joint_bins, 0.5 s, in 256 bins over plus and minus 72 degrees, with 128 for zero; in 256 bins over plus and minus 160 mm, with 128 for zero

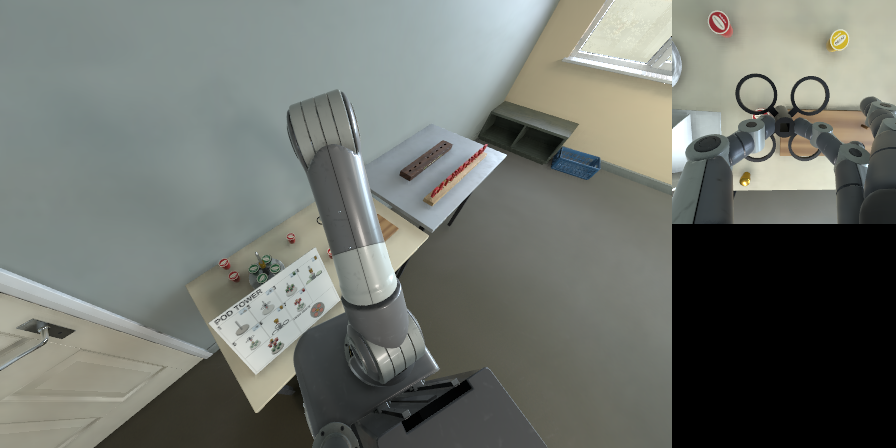R joints -5 37 -24 113 36 31 10, 600 -127 1059, 22 2 -98, 32 -94 5, 18, tips 0 -21 175, 30 94 176, 0 20 177, -30 95 176. Torso joints 955. Base. Camera 9 125 1818, 57 -26 -78, -41 -91 0

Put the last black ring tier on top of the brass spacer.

94 118 117 137 121 127 157 6 128 128 128 128 128 128 128 128 128 128 128 128 128 128 128 128
